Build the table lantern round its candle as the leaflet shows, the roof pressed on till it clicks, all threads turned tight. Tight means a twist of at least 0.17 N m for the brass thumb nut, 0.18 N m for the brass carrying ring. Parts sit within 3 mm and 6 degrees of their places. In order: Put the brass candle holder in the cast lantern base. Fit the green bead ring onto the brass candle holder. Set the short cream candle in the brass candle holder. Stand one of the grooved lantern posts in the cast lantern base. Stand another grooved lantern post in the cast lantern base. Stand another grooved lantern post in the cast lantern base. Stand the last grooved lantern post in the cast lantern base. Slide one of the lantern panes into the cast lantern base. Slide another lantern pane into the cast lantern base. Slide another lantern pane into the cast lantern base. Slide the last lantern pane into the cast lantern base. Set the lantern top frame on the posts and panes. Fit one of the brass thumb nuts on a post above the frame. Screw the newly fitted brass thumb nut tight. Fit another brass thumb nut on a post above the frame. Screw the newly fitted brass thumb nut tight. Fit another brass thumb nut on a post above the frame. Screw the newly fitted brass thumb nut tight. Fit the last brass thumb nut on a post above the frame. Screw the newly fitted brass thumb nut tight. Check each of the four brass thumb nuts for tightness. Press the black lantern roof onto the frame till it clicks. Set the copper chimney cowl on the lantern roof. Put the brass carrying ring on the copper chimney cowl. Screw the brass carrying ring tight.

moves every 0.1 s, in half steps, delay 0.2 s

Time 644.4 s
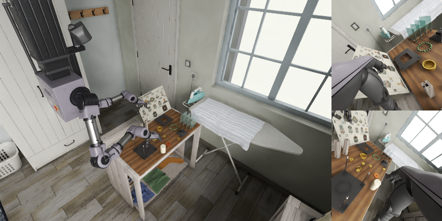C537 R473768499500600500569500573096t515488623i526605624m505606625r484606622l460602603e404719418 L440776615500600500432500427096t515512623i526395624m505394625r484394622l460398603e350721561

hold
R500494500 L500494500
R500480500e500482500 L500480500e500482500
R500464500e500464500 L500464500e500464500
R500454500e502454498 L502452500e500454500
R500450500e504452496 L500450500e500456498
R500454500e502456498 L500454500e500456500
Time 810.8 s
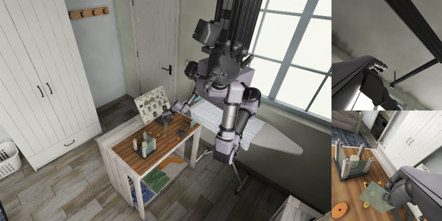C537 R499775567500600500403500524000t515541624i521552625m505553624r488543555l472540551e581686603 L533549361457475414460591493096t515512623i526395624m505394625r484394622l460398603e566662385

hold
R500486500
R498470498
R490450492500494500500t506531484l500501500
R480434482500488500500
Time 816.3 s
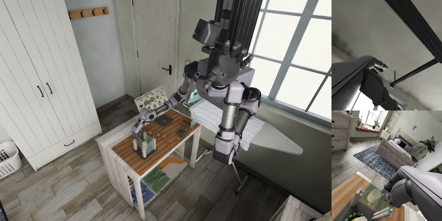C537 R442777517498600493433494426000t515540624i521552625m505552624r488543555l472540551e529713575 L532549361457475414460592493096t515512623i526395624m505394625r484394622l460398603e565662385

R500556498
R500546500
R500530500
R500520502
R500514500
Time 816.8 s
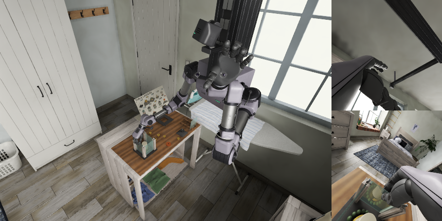C537 R442792517498600493433494426000t515540624i521552625m505552624r488543555l472540551e528716567 L532549361457475414460591493096t515512623i526395624m505394625r484394622l460398603e565662385

R500512500
R500508500
hold
hold
Rt504524489i499484493m500490495
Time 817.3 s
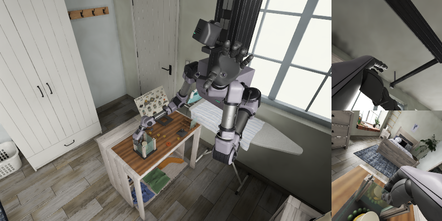C537 R442795517498600493433494426000t515540624i521552625m505552624r488543555l472540551e527716565 L532549361457475414460591493096t515512623i526395624m505394625r484394622l460398603e565662385

Rt501509497i500495498m500497498
Rt500499500i500501500m500501500
hold
Rt500499500i500501500
Rm500501500
Rt500498500i500503500m500503500
Rt500493500i501509500m500508500r500499503l500499502
Rt500492500i501509499r500499505l501498505
Rt500495500i501506499r500499506l501497506
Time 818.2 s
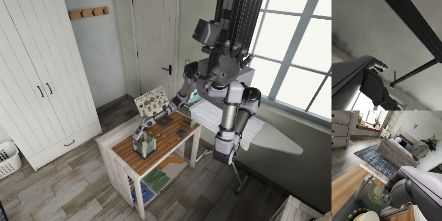C537 R442796517498600493433494426002t515538624i521555626m505555625r488543555l472540551e527716565 L532549361457475414460592493096t515512623i526395624m505394625r484394622l460398603e565662385

Ri500501500r500499506l500498506
Rr500499505
Rr500499504
Rl500500501
R500498500
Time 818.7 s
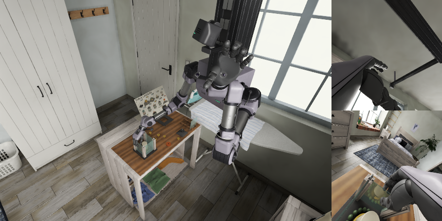C537 R442796517498600493433494426016t515531624i522563625m505562625r489541563l473537558e527716565 L532549361457475414460591493096t515512623i526395624m505394625r484394622l460398603e565662385

R500488500
R500474500m500500501
R500452500
R500432500
R500420502
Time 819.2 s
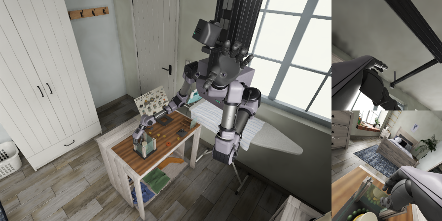C537 R442792517498600493433494426016t515531624i522562625m505562625r489540566l473537559e528716566 L532549361457475414460592493096t515512623i526395624m505394625r484394622l460398603e565662385

R500420500
R500438500
R500462500
R500482500
hold
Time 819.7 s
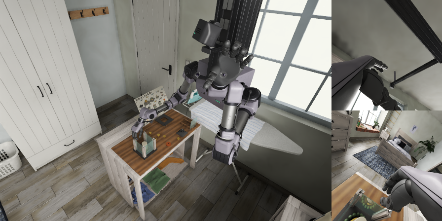C537 R442773517498600493433494426016t515531624i522562625m505562626r489540566l473537559e529713575 L532549361456475414460592493096t515512623i526395624m505394625r484394622l460398603e565662385

hold
hold
B499500496
B496500486
B491500472
B487501458
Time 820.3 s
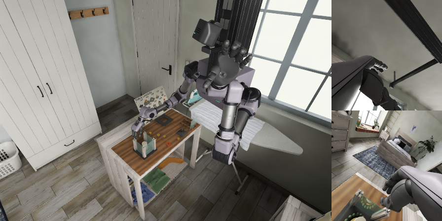C537 R442772518498600493432494427016t515531624i522562625m505562626r489540566l473537559e529712577 L532549362456475414460591494096t515512623i526395624m505394625r484394622l460398603e565662386

B483502445
B481502436
B479502430
B477502426
B477502425
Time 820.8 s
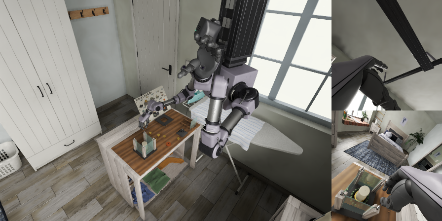C537 R455772549497600493420494440016t515531624i522562625m505562626r489540566l473537559e548712589 L513549378441475423460591501096t515512623i526395624m505394625r484394622l460398603e552662394

R502502500 B479502429
B481501436
B483501444
B487501457
B491501471
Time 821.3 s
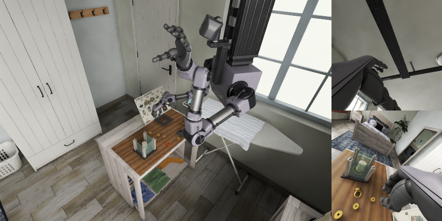C537 R481772587495600494407494463016t515531624i522562625m505562626r489540566l473537559e582712602 L494549407423475441461591511096t515512623i526395624m505394625r484394622l460398603e535662413

B496500485
hold
hold
hold
hold
